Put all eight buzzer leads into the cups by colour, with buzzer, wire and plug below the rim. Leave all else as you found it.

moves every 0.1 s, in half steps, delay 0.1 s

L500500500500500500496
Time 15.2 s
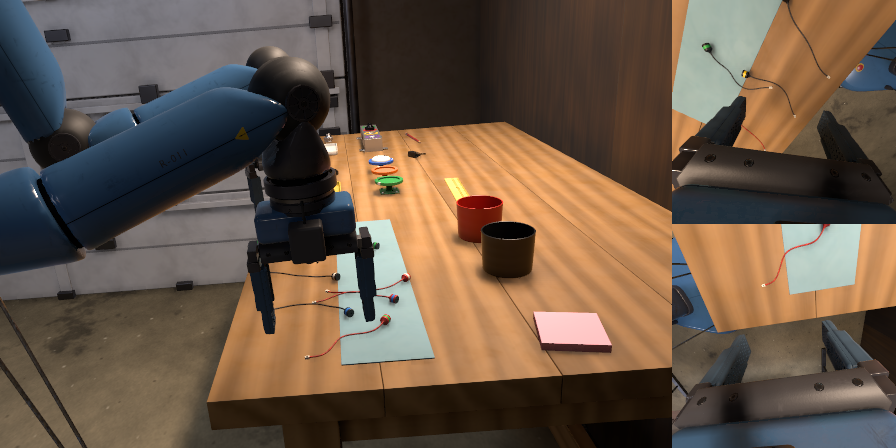C519 R491574384503600504600496505094e418531349 L476574480504600498407503463094e401533453

R501492494504504499500 L498494502496496497500
R505480487509512496500 L493488503493488493490
R506468479514520492500 L489482504490480488500
R509458473518524491500 L487476506487476483494
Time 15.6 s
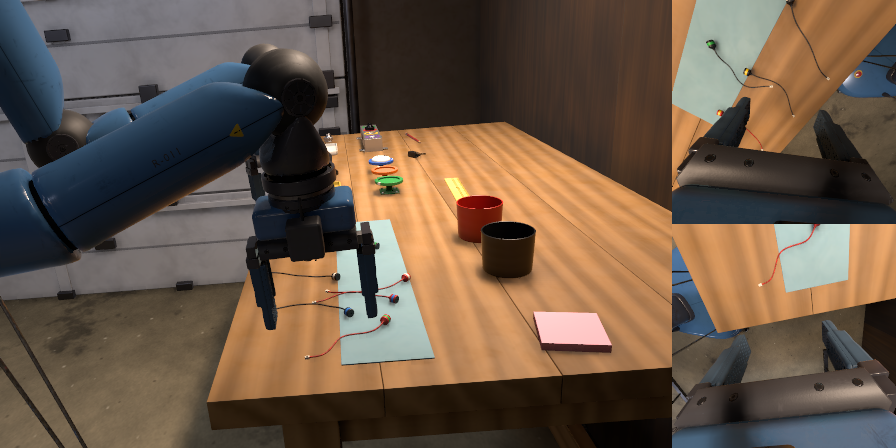C519 R492570381507599510600493496094e416532347 L475572481509599494411506455084e398533453

R512454470520526490500 L487472506485474483500
R510456467520526490500 L487474506483472482494
R512454468520526490500 L488474508483472482500
R514454468520528490500 L488472510485472483494
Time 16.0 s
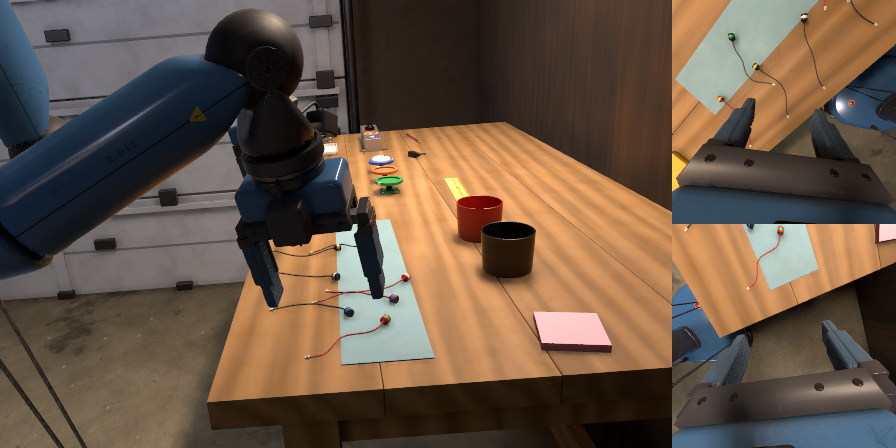C519 R495560374518596523596488475094e412533343 L472566482525596486423510436072e392534452

R514454468520528490500 L488472510485472483500
R512454468520526490500 L486472508485472483493
R512454468520526490500 L486472509485472481500
R512452468520528490500 L488472510485472481494
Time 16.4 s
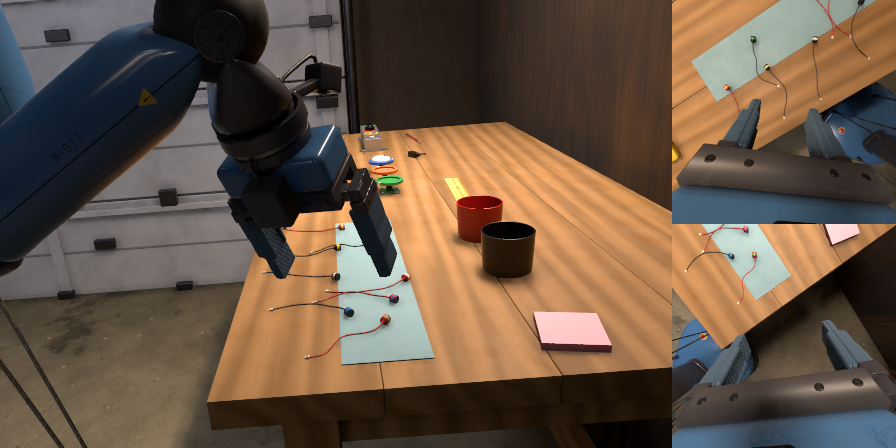C519 R498549367532589532587486453094e409534340 L469559484541589482441511420059e385535450

R512452468520528490500 L488472510485472483500
R515454466522526490500 L488472510485472483494
R515454466522526490500 L488472510483474482500
R513452466520528490500 L488472512483474482495
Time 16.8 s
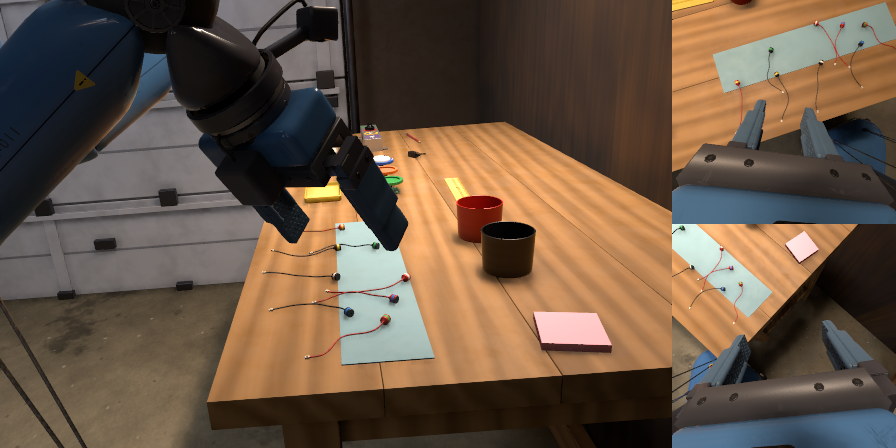C519 R501539359546580539575489434094e406535337 L467553486557580482460507408047e380536446

R513452466520528490500 L488472512485474483500
R513452464520526490500 L488474510487474483500
R513454466518526489500 L490480508490480488500
R512458468518524491500 L493486505493488493500
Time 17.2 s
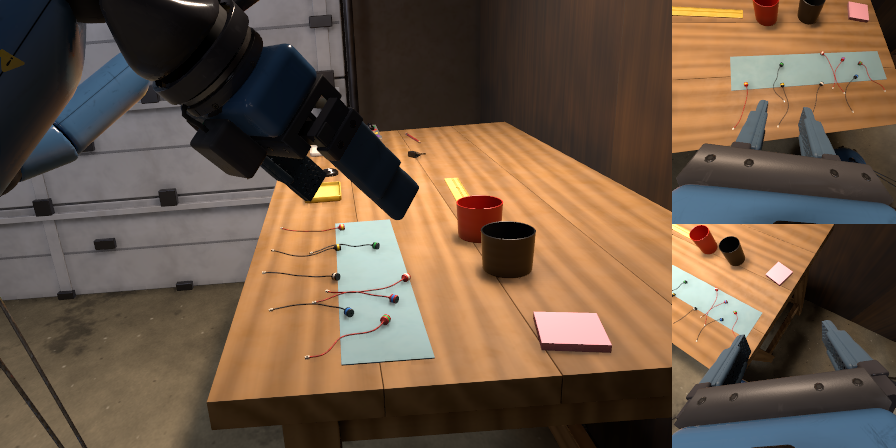C519 R503528351560570539558495419094e405535336 L464548489569571486479501402042e375536441

R511466476516518493500 L498494502497494495500
R507478485509514494500 L500498502498498498497
R503490493 L500500502500500500497
L500500500500500500497
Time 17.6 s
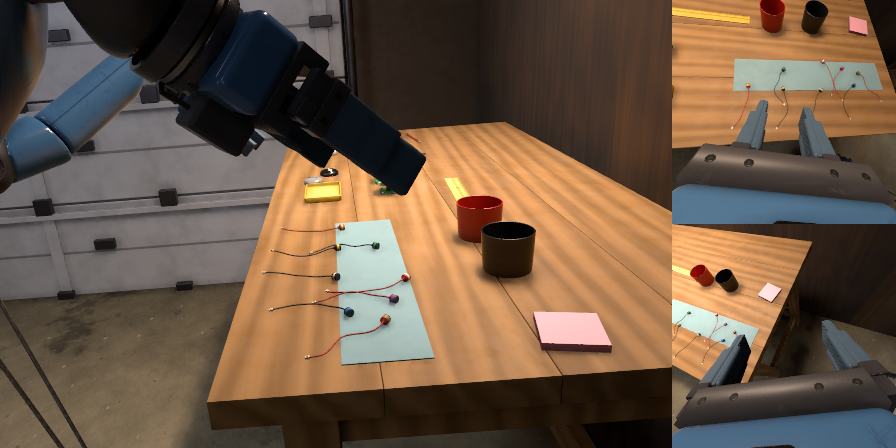C519 R505523348567564538549500413094e404535335 L464547489570570486481500402040e375536440

R500498500500500500500
hold
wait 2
R500500500
R500508500e500508500 L500508502e500508500
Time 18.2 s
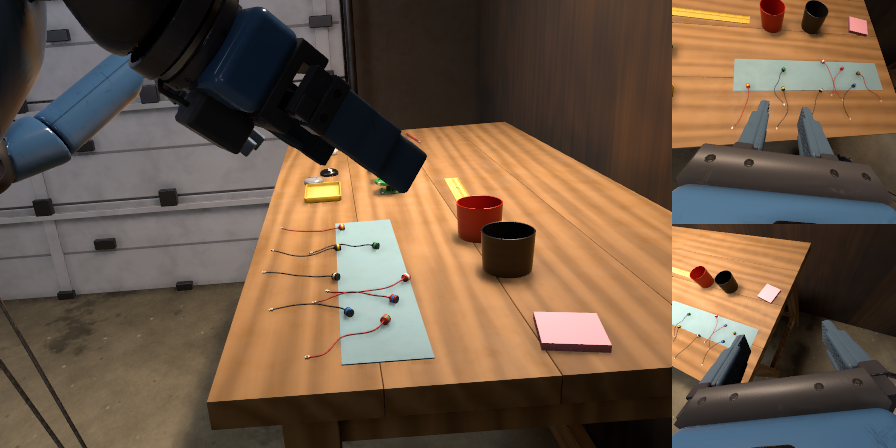C519 R505523348567564538549500413094e404535335 L464547489571570486481500402039e375536440

R500520500e500522500 L500520500e500522500
R500534500e500534500 L500532500e500534500
R500544500e496540501 L500544500e498540500
R500552500e492542500 L500552500e496540497
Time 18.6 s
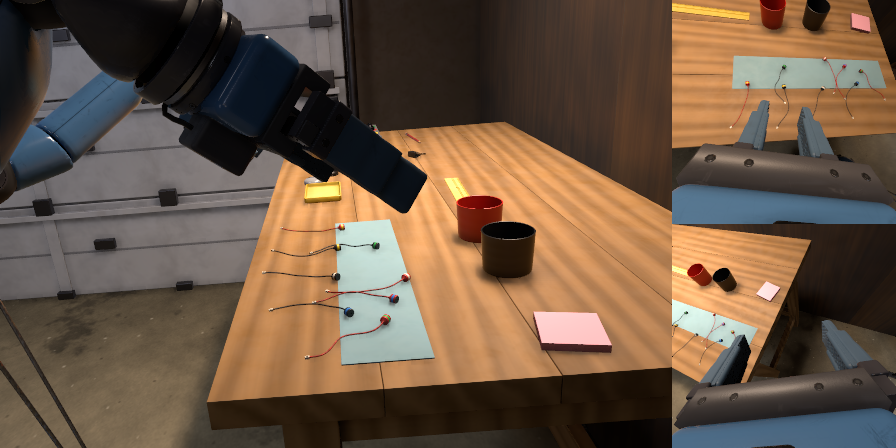C519 R505529348567564538549500413094e404541335 L464552489571570486481500402039e374542440

R500548500e494542501 L500548500e498540498
R498540500e498540500 L500540500e500540500
R498536500e500540500 L500538500e500540500
R500538500e500540500 L500538500e500540500
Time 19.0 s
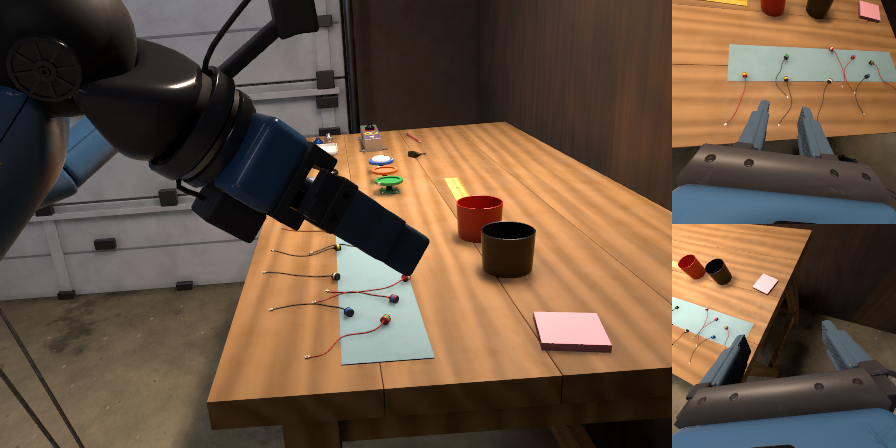C519 R505539348567564538549500413094e403550336 L464563489571570486481500402039e374551440

R500540500e500540500 L500538500e500540500
R500538500e500540500 L500538500e500540500
R500536500e502540500 L498536500e500540500
R500538500e500540500 L498540500e500540500
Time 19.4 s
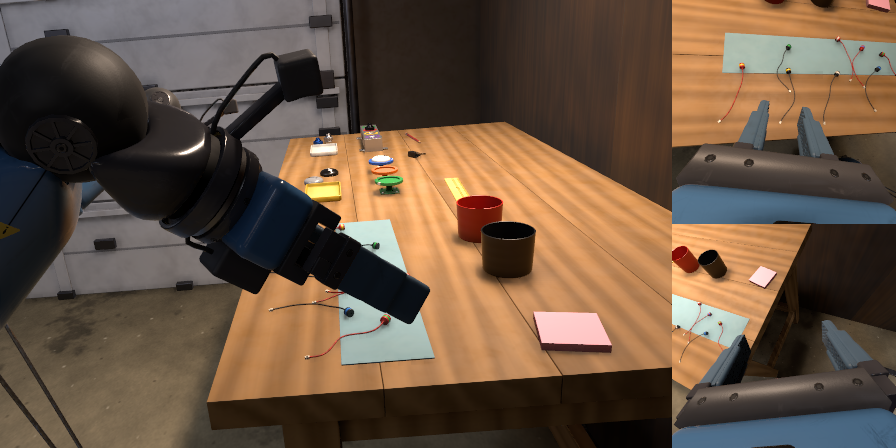C519 R505548348567564538549500413094e403559336 L464572489571570486481500402039e374560440

R500540500e500540500 L500540500e500540500
R500540500e500540500 L500538500e500540500
R500532500e504540499 L500532500e502540502
R500520500e509534498 L500522500e503536505
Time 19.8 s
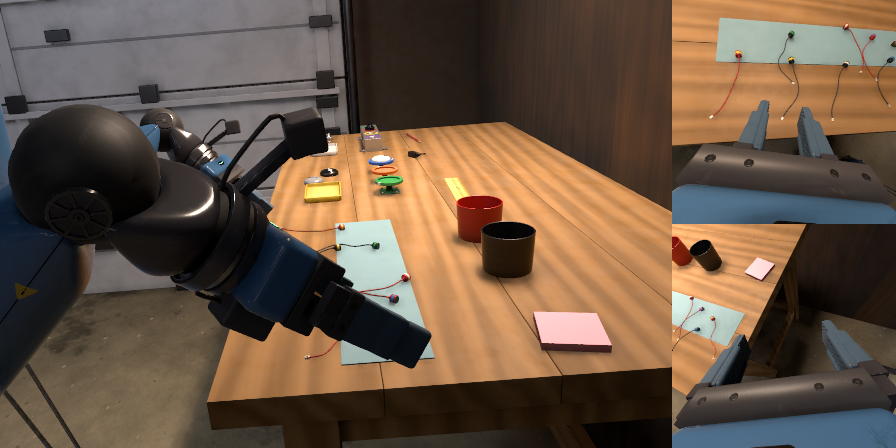C519 R505557348567564538549500413094e403568336 L464580489571570486481500402039e374569440

hold
hold
hold
R498502500
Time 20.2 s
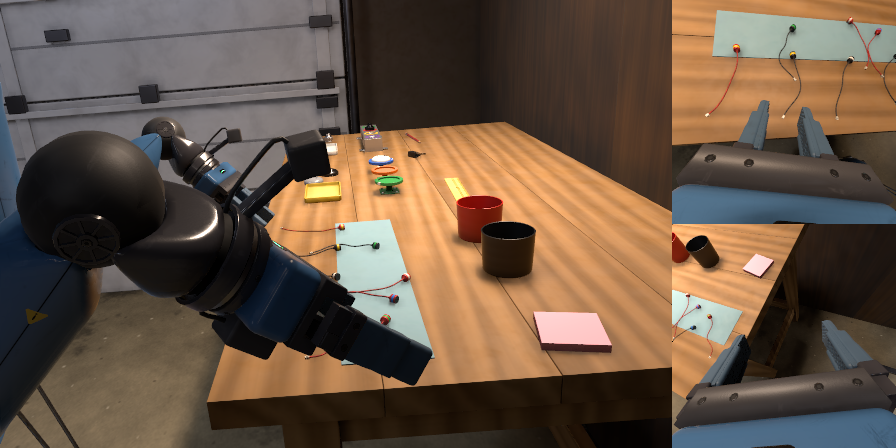C519 R505558348567564538549500413094e404570335 L464582489571570486481500402039e375571440

hold
L502504500500500500479
L509522498
L513538494502500500500
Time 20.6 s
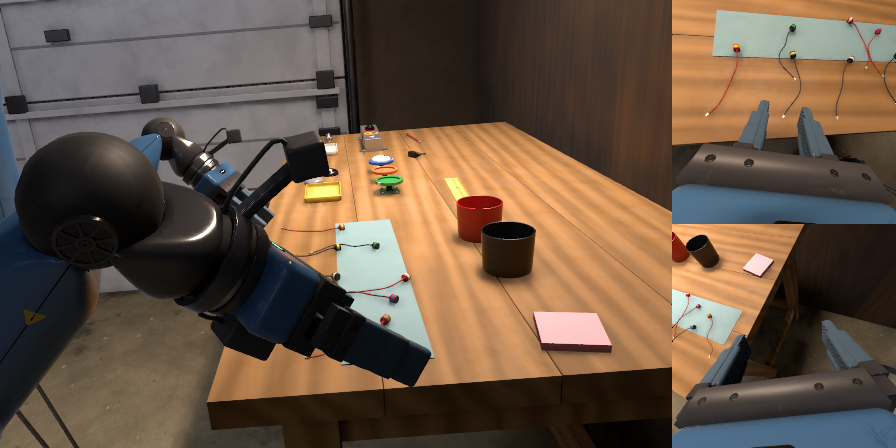C519 R505558348567564538549500413094e404570335 L464583489571569486481500402039e374571440

L516542493
L514536492
L509526496
L505516497
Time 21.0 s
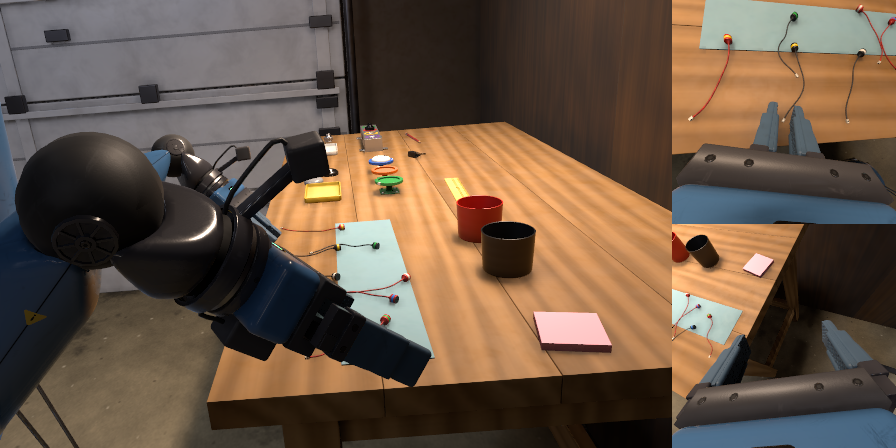C519 R505558348567564538549500413094e404570335 L467591488570570487481500402018e373571439

L502508498500500502482
L502510498
hold
hold
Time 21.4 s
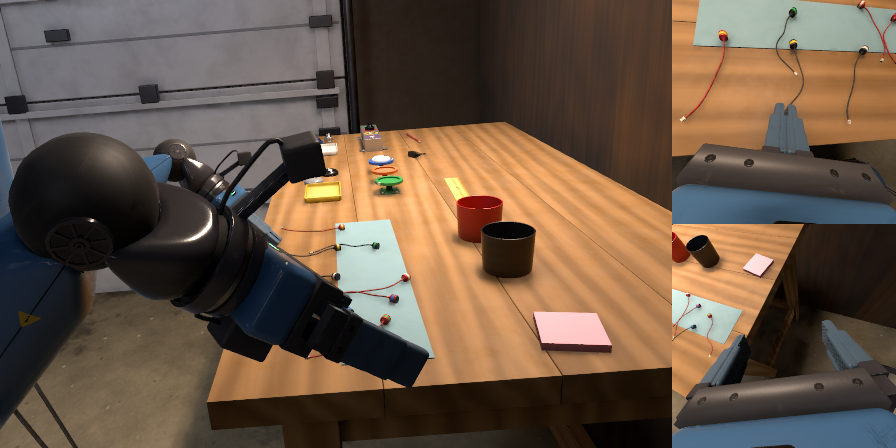C519 R504558347567564538549500413094e404570335 L467592487570570487481501402003e373571439

hold
hold
L514496501500496500500
L531480498498496498500
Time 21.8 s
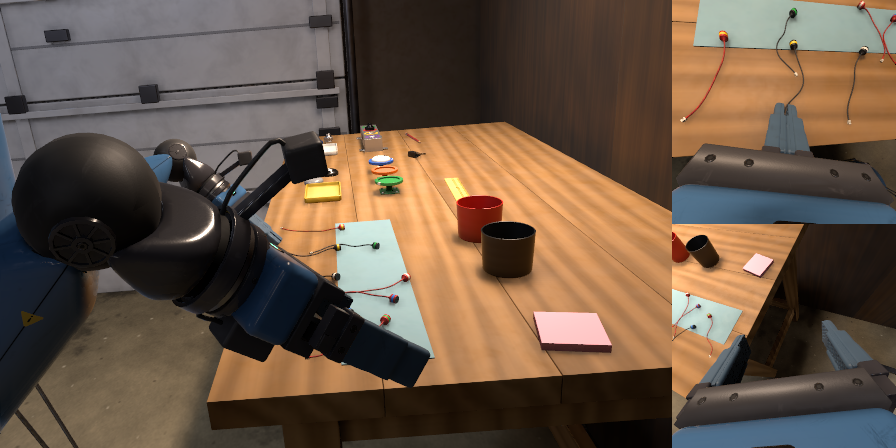C519 R505558347567564538549500413094e404570335 L468592487570570487481500402003e373571439

L556458493
L574442488498502498500
L580436487499504496500
L578436487
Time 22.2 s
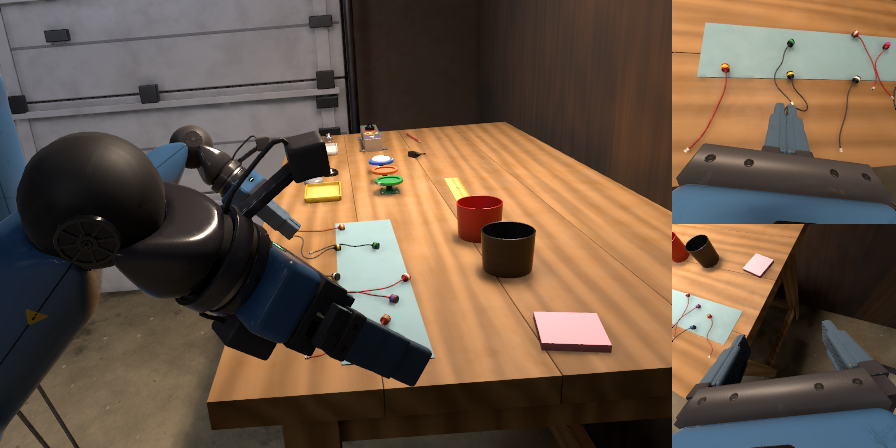C519 R505558348567564538549500413094e404570335 L481582485572569487482500402003e383571448

L565432490501500496500
L546426493499498496500
R500500500 L525422495499494496500
L515418495499494496500
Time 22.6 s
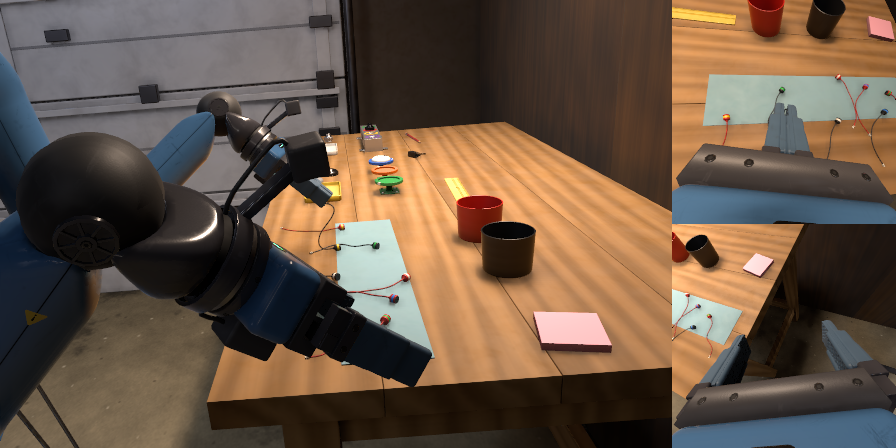C519 R505558348567564538549500413094e404570335 L494567483574567487483500402003e394569455

L518418491499494496500
L529422487
L545432480500500498500
L558446475
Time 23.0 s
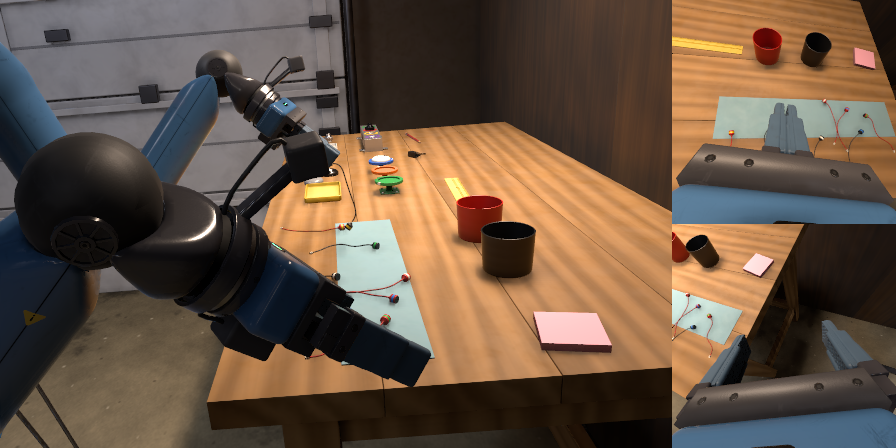C519 R505558348567564538549500413094e404570335 L499549481576565489486500401003e406566459

L572462467499502496500
L583476461499504496500
L588488458499504496500
L592496457499502496500
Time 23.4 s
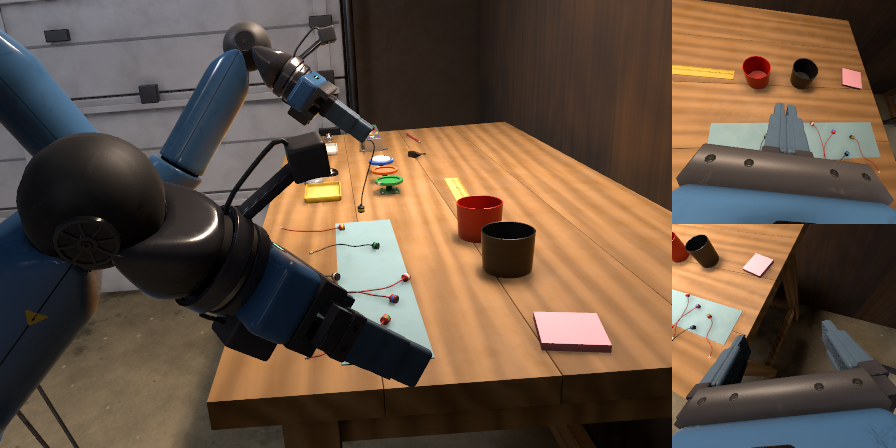C519 R505558348567564538549500413094e404570335 L516542473577563487484500401003e419560460

L594500457501502496500
L592500457501502496500
L592500459499502496500
L589500460499500494500
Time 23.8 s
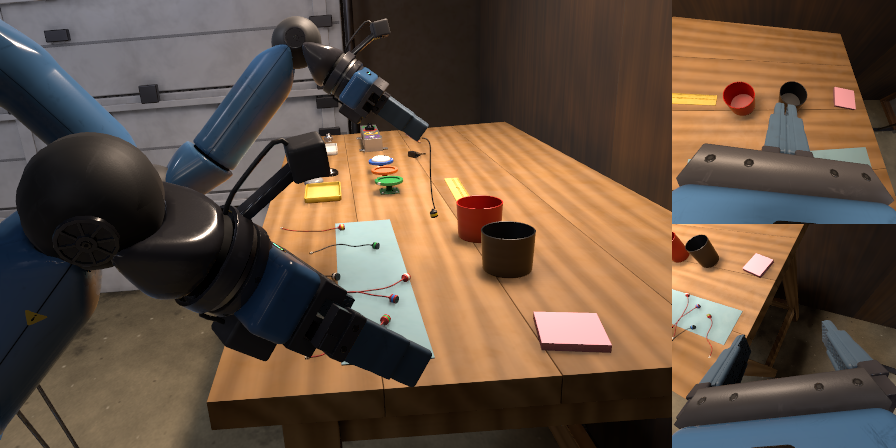C519 R505558348567564538549500413094e404570335 L537542463578561486482500402003e431553456

L581500463
L570500467501498496500
L556500474
L542500482500502498500
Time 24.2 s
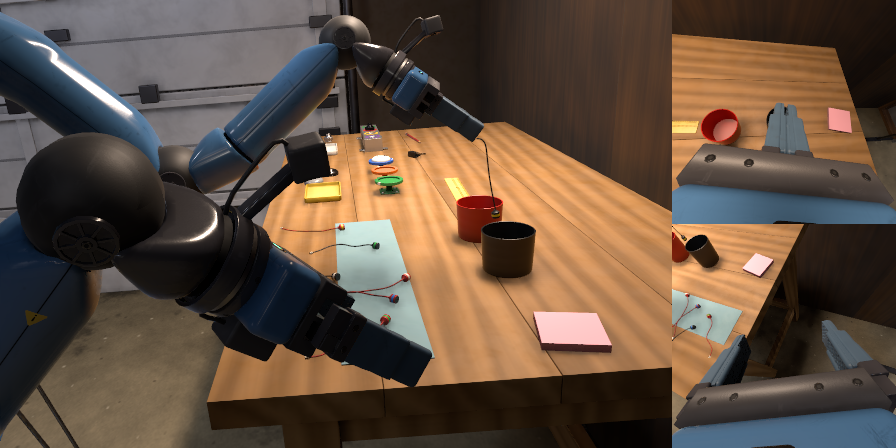C519 R505558348567564538549500413094e404570335 L554542455579559486483500401003e440547453

L529500489
L516500493
L507500497
hold
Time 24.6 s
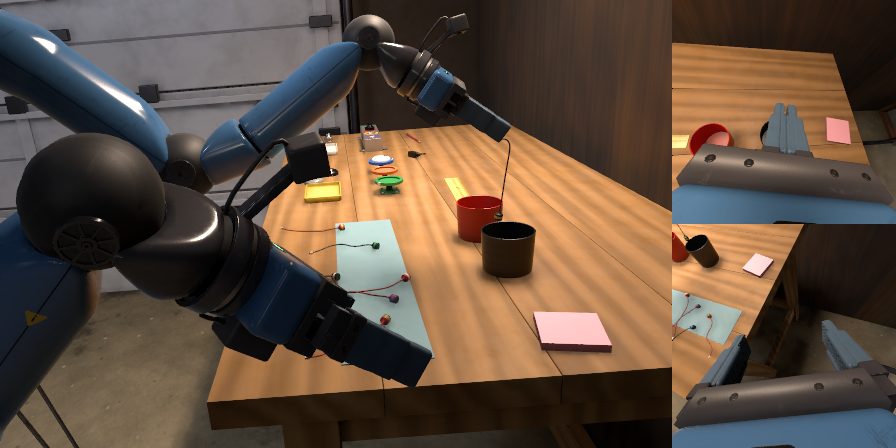C519 R505558348567564538549500413094e404570335 L559542452580559485482500402003e443544452

hold
hold
hold
L496524501501500506500
